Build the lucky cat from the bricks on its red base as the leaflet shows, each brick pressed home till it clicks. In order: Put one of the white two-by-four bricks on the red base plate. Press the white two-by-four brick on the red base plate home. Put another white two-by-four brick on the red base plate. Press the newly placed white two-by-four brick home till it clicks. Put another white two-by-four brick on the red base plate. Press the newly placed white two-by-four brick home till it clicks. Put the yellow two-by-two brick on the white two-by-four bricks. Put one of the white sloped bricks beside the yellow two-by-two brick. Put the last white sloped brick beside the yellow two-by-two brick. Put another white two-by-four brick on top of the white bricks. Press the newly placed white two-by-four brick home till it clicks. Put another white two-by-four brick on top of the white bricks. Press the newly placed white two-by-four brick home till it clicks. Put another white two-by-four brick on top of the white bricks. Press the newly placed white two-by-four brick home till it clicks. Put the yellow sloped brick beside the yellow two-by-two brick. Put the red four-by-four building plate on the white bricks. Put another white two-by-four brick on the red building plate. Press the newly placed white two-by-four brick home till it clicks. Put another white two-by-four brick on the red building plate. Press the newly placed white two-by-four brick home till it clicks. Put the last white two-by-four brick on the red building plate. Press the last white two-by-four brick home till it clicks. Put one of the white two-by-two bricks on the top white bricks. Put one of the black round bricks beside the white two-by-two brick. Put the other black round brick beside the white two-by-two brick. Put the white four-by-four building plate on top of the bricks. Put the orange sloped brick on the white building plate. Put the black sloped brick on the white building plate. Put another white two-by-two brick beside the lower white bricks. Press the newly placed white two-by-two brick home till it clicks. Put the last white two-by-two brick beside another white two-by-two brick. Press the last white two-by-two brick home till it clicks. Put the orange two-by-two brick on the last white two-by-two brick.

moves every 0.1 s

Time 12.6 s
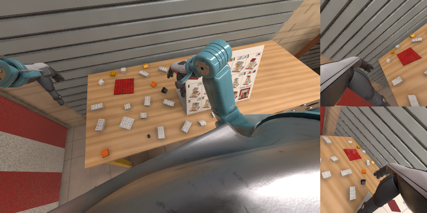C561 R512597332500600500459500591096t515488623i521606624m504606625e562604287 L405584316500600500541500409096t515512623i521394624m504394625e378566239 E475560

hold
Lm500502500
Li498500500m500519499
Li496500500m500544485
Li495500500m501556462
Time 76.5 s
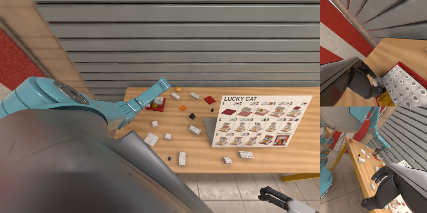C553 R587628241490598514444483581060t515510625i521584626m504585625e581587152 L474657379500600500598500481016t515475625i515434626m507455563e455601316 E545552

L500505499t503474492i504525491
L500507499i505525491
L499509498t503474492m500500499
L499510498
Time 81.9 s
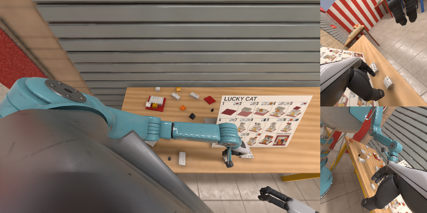C553 R587628241490599514444483581060t515510625i521584626m504585625e581587152 L580646288499600501400499499028t515483625i515423625m506456574e485601301 E545552

L510513494
L503507499
hold
L500501500
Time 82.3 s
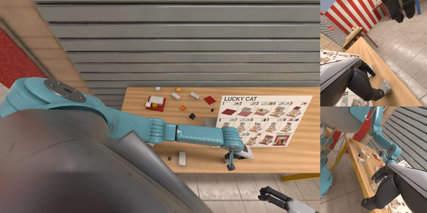C553 R587628241490598514444483581060t515510625i521584626m504585625e581587152 L583649286500600500400500501028t515483625i515423625m506456574e487600299 E545552

hold
L500503500
L498509500500501500500
L497514500
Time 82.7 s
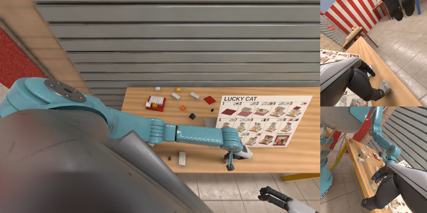C553 R587628241490598514444483581060t515510625i521584626m504585625e581588152 L582651286500600500400500501028t515483625i515423625m506456574e487601299 E545552

L498518501
L499519500
L500517500
L500512500
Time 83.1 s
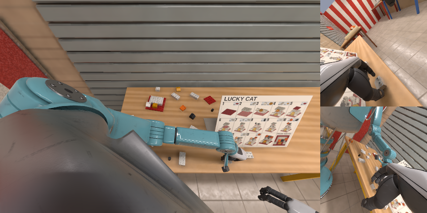C553 R587628241490598514444483581060t515510625i521584626m504585625e581588152 L582658286500600500400500502028t515483625i515423625m506456574e487601297 E545552

hold
L500501500
L500500500
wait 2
Lt500497500i500502500
Lt500491500i500507500
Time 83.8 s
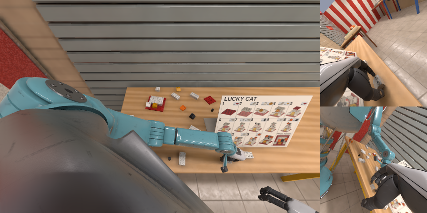C553 R587628241490598514444483581060t515510625i521584626m504585625e581588152 L582660286500600500400500502028t515483625i515423625m506456574e487601297 E545552

Lt500487500i500512500
Lt500488500i500512500
Lt500489500i500512500
Lt500498499i500503499
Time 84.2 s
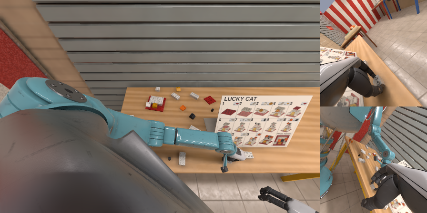C553 R587628241490598514444483581060t515510625i521584626m504585625e581588152 L582660286500600500400500502015t515474625i515431626m506456574e487601297 E545552

Lt501494497i501506497m500500497
L500501500500500501500t501492497i502508497
L500500500t501488497i501510497m500500497
L500492500m500500497
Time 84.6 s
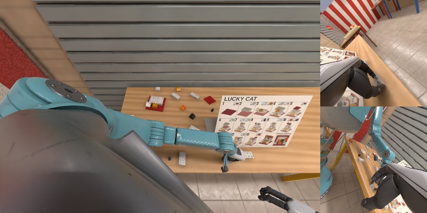C553 R587628241490598514444483581060t515510625i521584626m504585625e581588152 L582660286499600500400499502015t515474624i515432625m506456571e487601297 E545552

L498482502i501510498m500500497
L487475509500496500500m500500497
L472473518500491500500
L459477526500482500500i501511498m500500497
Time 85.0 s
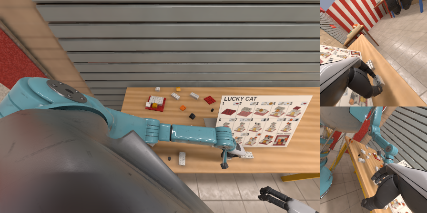C553 R587628241490598514444483581060t515510625i521584626m504585625e581587152 L576650290500600500400500496014t515473624i515432625m506456568e480603301 E545552

L451482532500473500500
L448487534500467500500
L447491535500464501500m500500497e459510494
L447493535500463501500
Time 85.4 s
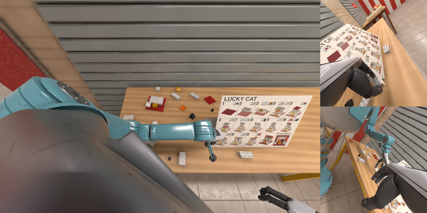C553 R587628241490598514444483581060t515510625i521584626m504585625e581588152 L555644304500600500412500453014t515473624i515432626m506456565e461608300 E545552

L448494534500462501500
L449496533500462501500m500499499
L449497534501462501500
L449498534501462501500
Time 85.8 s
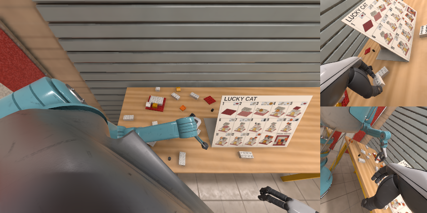C553 R587628241490598514444483581060t515510625i521584626m504585625e581588152 L533642319501600499449500414015t515473624i514432626m506455563e449611294 E545552

L450498533500462501500e486502489
L450498532500462501500e490501492
L450499533501461501500e493501492
L450500533501461501500e497501493
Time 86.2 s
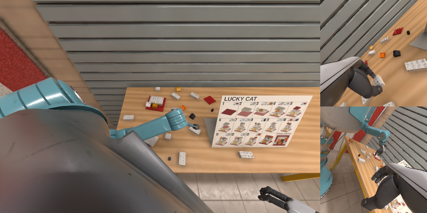C553 R587628241490598514444483581060t515510625i521584626m504585625e581588152 L512641333501600499503499400015t515473624i514432626m506455563e444611290 E545552

L450500532500462501500e500501496
L450500533500462501500e502501499
L449501533500462501500e505500502
L449502533500462501500e507499506
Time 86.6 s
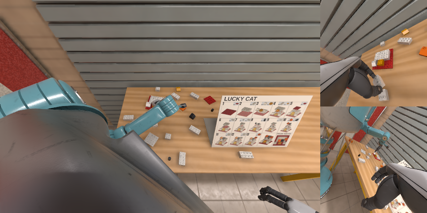C553 R587628241490598514444483581060t515510625i521584626m504585625e581587152 L491641347501600500555499416015t515473624i514432626m506455563e444611290 E545552

L449502533500462501500e508498511
L448502535500462501500e514498512
L447502535500462501500t499490498e521498513
L447503534500463501500e521495519
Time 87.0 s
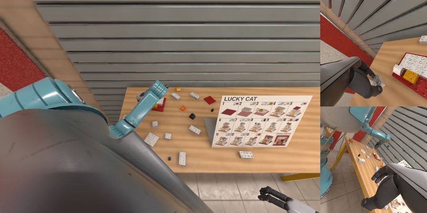C553 R587628241490598514444483581060t515510625i521584626m504585625e581588152 L469641362501600500591499458015t515473624i514432626m506455563e450611294 E545552

L447505534500465501500e516491527
L450506532500470501500e515489529
L456507529500476501500e514488528
L468508521500485501500e511490520
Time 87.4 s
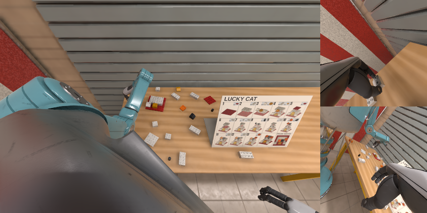C553 R587628241490598514444483581060t515510625i521584626m504585625e581588152 L449643376501600499600499501015t514474624i515432626m506455563e456606306 E545552

L480509513501493501500e505494511
L490507507e501498504
L496503503
hold
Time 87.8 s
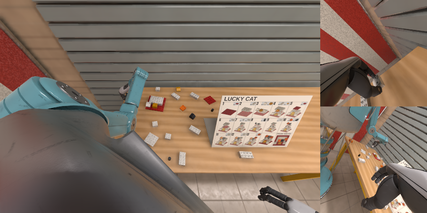C553 R587628241490598514444483581060t515510625i521584626m504585625e581588152 L443646379500600500600500508015t514474624i515432626m506455563e457605309 E545552

Lt502489498
B500500499
B501497491
B502489476
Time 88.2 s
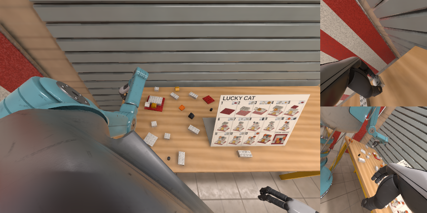C553 R587627241490599514444483581060t515510625i521584626m504585625e582587152 L443646379500600500600500507015t514473625i515432626m506455563e457605309 E545552

B503481460
L502498498500500500500 B504475447
B504473441
B504474444
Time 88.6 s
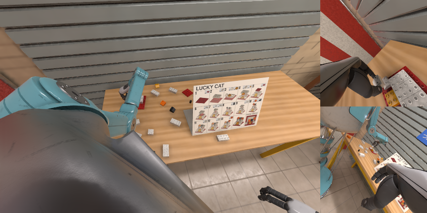C553 R587628241490598514444483581060t515510625i521584626m504585625e581587155 L443646379500600500600500507015t514473625i515432626m506455563e454605309 E545552

B504478454
B503486470
B501495488
hold
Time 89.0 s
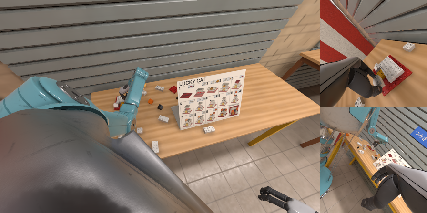C553 R587628241490598515444482581060t515510625i521584626m504585625e581588152 L443646379500600500600500507015t514473625i515432626m506455563e457605309 E545552

hold
hold
hold
hold
